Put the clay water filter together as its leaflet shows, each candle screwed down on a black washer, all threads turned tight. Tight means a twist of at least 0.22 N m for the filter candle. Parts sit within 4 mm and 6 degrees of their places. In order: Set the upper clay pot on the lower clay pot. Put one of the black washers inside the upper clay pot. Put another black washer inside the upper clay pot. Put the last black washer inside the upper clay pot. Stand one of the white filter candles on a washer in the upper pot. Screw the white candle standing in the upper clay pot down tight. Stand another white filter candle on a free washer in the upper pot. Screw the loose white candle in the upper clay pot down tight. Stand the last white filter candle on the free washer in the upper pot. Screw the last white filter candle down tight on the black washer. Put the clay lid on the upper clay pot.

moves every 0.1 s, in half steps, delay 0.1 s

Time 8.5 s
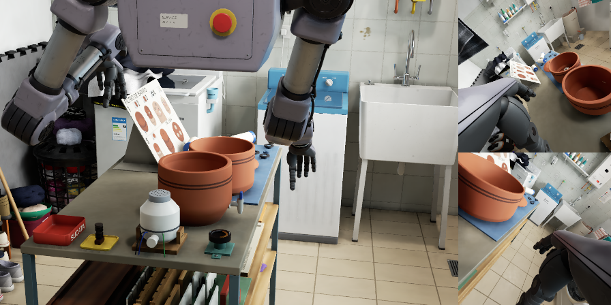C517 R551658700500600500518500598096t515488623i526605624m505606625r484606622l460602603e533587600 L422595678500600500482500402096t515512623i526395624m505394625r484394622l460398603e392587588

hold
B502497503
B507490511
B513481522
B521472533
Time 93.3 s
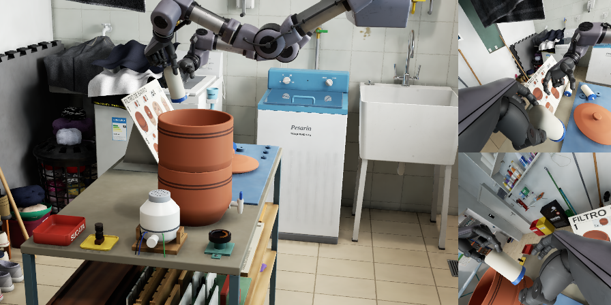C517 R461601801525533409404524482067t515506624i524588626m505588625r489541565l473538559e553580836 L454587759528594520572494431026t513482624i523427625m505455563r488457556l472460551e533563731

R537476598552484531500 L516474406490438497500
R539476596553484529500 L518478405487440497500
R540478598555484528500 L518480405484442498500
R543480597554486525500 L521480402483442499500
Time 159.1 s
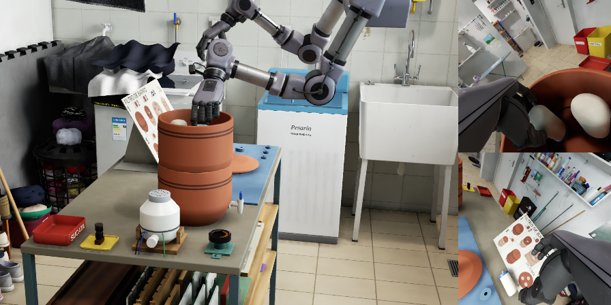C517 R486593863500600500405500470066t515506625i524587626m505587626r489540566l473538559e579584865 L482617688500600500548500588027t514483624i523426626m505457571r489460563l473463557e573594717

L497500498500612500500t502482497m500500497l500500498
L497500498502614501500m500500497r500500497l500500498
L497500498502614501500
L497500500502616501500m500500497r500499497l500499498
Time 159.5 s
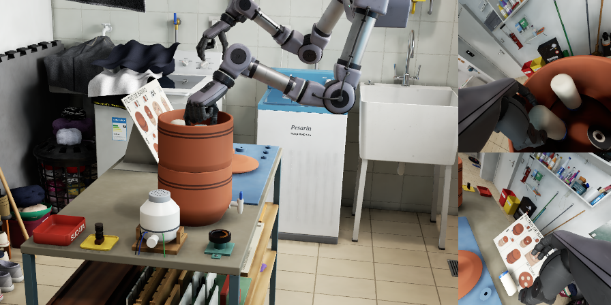C517 R486593863500600500405500470066t515506625i524587626m505587626r489540566l473538559e579584865 L481617688500600500597500524027t514483624i523426626m505457567r489460559l473463554e581595696

L497502500502612501500
L497502500503612500500m500500497l500499498
L499500502501612498500m500499498r500499499
L499500502501614498500
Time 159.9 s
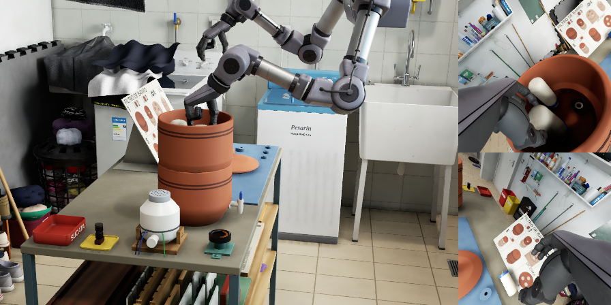C517 R486593863500600500405500470066t515506625i524587626m505587626r489540566l473538559e579584865 L481617688500600499588500453027t514484624i523426626m505457565r488459557l473462552e579589678

L499500502503610500500m500499499r500499499l500499499
L499500502503592500500
L499500502501566498500
L500500500501538498500
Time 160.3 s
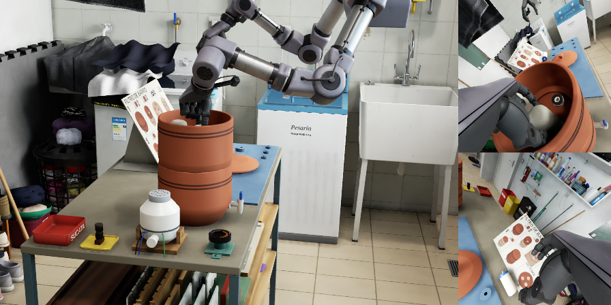C517 R486593863500600500404500470066t515506625i524587626m505587626r489540566l473538559e579584865 L481617689499600500531500405028t515483624i523426626m505455563r488458556l472461551e564581675

hold
hold
hold
L500498500t501491499i499509498
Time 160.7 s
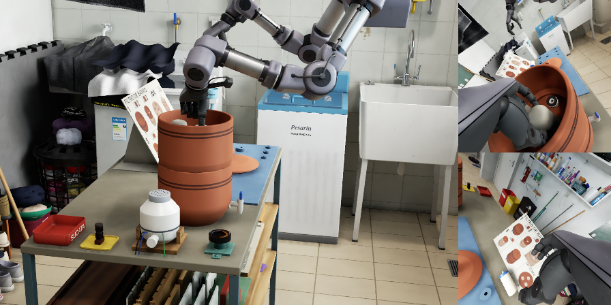C517 R486593863500600500405500470066t515506625i524587626m505587626r489540566l473538559e579584865 L481617689500600500515500401028t514483624i523426626m505455563r488458556l472461551e559579677

L500496500500496500500t501500500i500501500
L498490499500478500500t500501500i500499500
L500484497500452500500
L501486496500422500500t501500500i500499500
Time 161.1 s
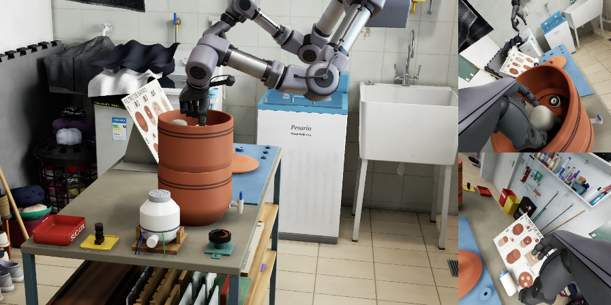C517 R486593863500600500405500470066t515506625i524587626m505587626r489540566l473538559e579584865 L480615689500600500532500405030t514485624i523424626m505455563r488458556l472461551e564581675

L502492497500400500500t500501500
L504498498500388500500t500504500i500495500m500501503r500501502l500501502
L503500500500388500500t500502500m500500506r500501505l500501504
L501500498500388500500i500497500m500500506r500501506l501502505
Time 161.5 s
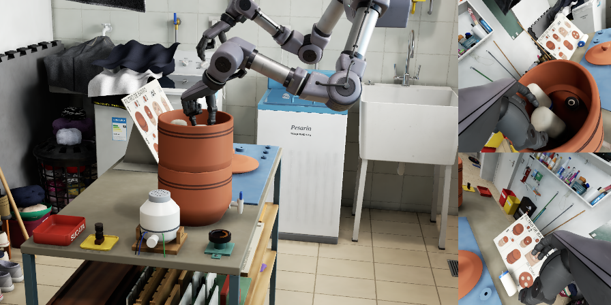C517 R486593863500600500404500470066t515506625i524587626m505587626r489540566l473538559e579584865 L481614688501600500589499455034t514487624i523421626m505456566r488459558l473461553e579588677

L501500498499386502500m500500506r500501506l500501505
L506500499497386500500m500501505r500501505l500500504
L506502502498388499500m500501504l500500503
L504502501498386499500m500500502r500500502
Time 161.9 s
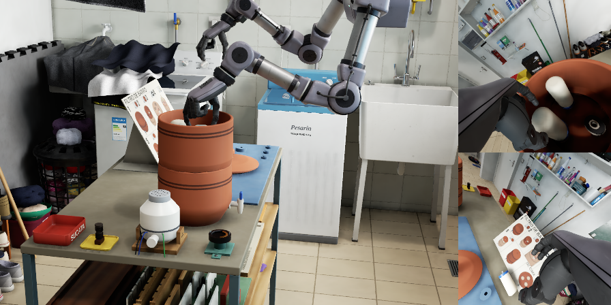C517 R486593863500600500404500470066t515506625i524587626m505587626r489540566l473538559e579584865 L482614688500600502593500537034t515487624i523420626m505457573r489460565l473462559e580596702

L503500502497386498500
L503504505497384498500
L502506507497392498500
L502512504497412498500
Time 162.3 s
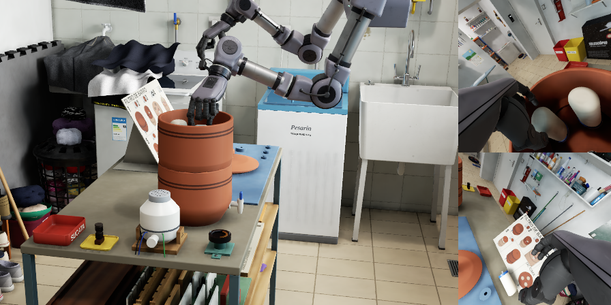C517 R486593863500600500404500470066t515506625i524587626m505587626r489540566l473538559e579584865 L482614688499600501536499593034t515487624i523420626m505457574r489460566l473463559e569593719

L500514503498432499500t501498500i500502500
L503512502500464497500t500495500i499505500
L502506501500488497500
L500504500t500501500i499505500
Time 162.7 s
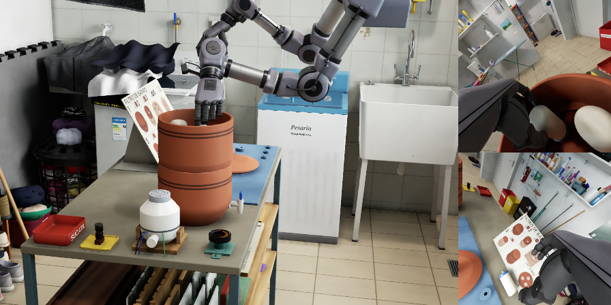C517 R486593863500600500404500470066t515506625i524587626m505587626r489540566l473538559e579584865 L483616688500600500505500600030t515485624i523424626m505457574r489460566l473463559e563590721

L500504500500504500500t501500500i500502500
L500504500500524500500t501489499i499511498m500500499r500500499l500500499
L500504500501550498500t501477496i498520495m500500497r500500497l500500498
L498504499501582498500t502470493i498528491l500500497
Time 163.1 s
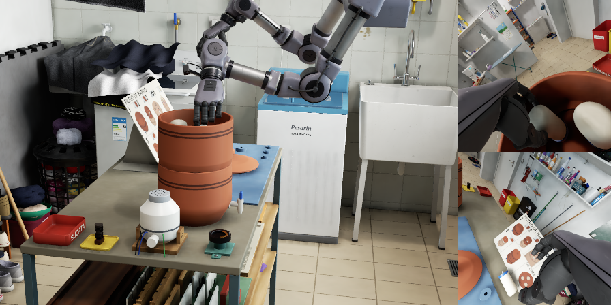C517 R486593863500600500405500470066t515506625i524587626m505587626r489540566l473538559e579584865 L482617688500600500523500597028t515484624i523426626m505456572r489460565l473463558e566592720

L498504496500606500500m500500497r500500497
L500504497502618501500t504470493i498529491m500500497r500500497l500500498
L498504499502618501500i498528491m500500497l500500498
L498504499500618500500m500500497r500500497l500500498
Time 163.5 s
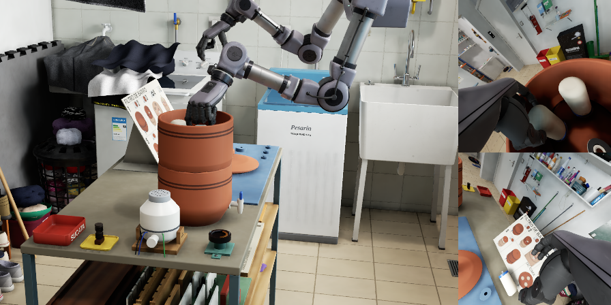C517 R486593863500600500405500470066t515506625i524587626m505587626r489540566l473538559e579584865 L482617688501600500587499549027t513483624i523427625m505456568r489460561l473463555e579596707

L498504499500616500500
L497506500502618501500t505470492m500500497r500499497l500499498
L499506502502618501500
L499506502503620500500m500500497r500499498l500499498
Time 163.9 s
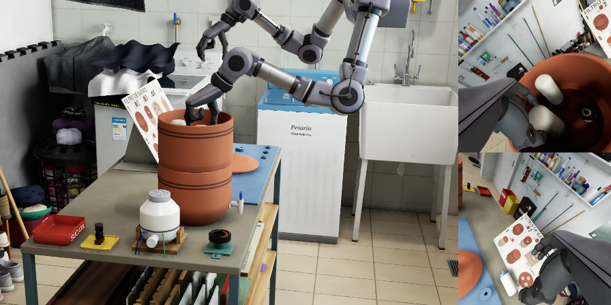C517 R486593863500600500405500470066t515506625i524587626m505587626r489540566l473538559e579584865 L481617688500600499594499466027t514483624i523427625m505456565r488459558l473462553e581591682

L499506502503614500500
L500506503503594500500
L502506504503570500500t499470492m500499499r500499499l500499499
L503506502503540500500t495470492
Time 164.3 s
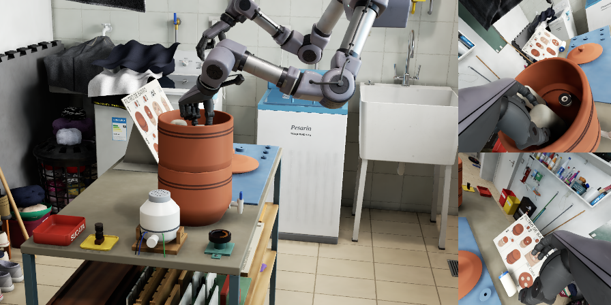C517 R486593863500600500404500470066t515506625i524587626m505587626r489540566l473538559e579584865 L480617688499600499552500415027t522483624i523426625m505456563r488458556l473461552e570583674

hold
Lt491470492r500499500l500499500
hold
Lt493478495i498521494
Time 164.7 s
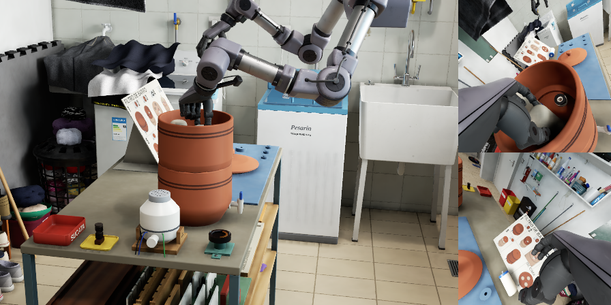C517 R486593863500600500405500470066t515506625i524587626m505587626r489540566l473538559e579584865 L481617689500600500548500412027t521483624i523426625m505455563r488457556l472460551e568583674

L500504500t498493499i499507499
L500502500500504500500t501500500i500499500r500501500l500501500
Lt501501500
L498496499
L500476500t500501500i500499500
L500452500t500503500i500498500
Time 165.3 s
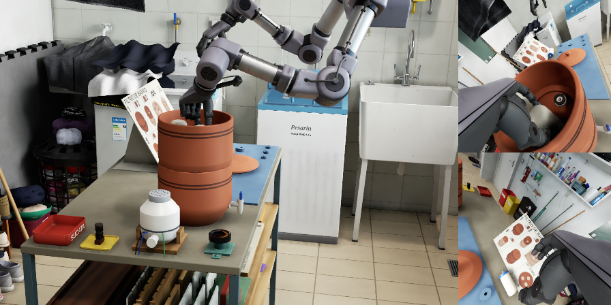C517 R486593863500600500404500470066t515506625i524587626m505587626r489540566l473538559e579584865 L481617689500600500546500411031t522485624i523424626m505455563r488458556l472461551e568582673

L498432499t498505500i501494500m500501503r500501503l500501502
L498424499t496504500m500501507r500501505l500501504
L500428500t495501500i500497500m500502507r500502506l500501505
L500442500t496500500m500500506r500501506l500501505
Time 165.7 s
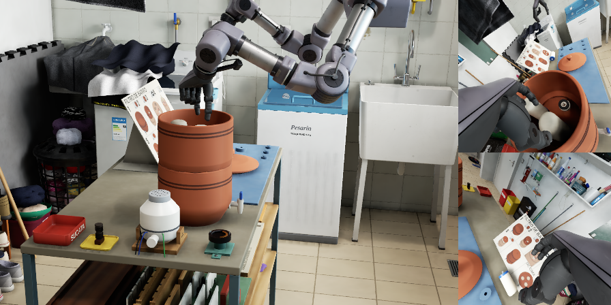C517 R486593863500600500405500470066t515506625i524587626m505587626r489540566l473538559e579584865 L480602689499600500546500411037t519489624i524419626m505457568r488459560l473462554e565578669

L500468500t497499500m500500505r500501505l500501504
L500488500
hold
Ll500500501
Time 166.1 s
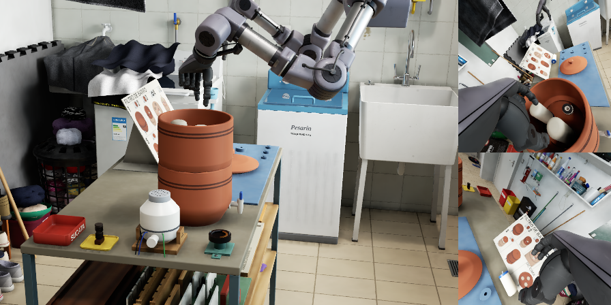C517 R486593863500600500404500470066t515506625i524587626m505587626r489540566l473538559e579584865 L481596689500600500546500411036t515489624i524419626m505457574r489460566l473463559e564576668

B500499501
B501494505
B502485512
B504473521
B506462530
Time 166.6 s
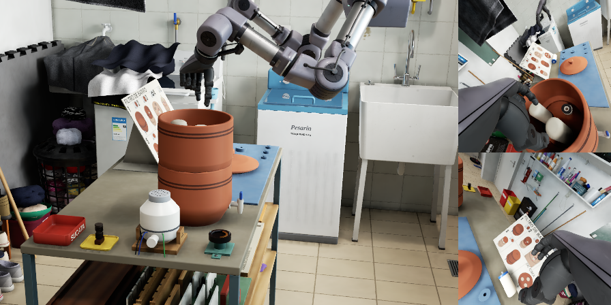C517 R484593864500600500405500468066t515506625i524587626m505587626r489540566l473538559e575584870 L482596689500600500548500412036t515489624i524419626m505457574r489460566l473463560e567576672

B508453539
B510447545
B511441549
B511437552
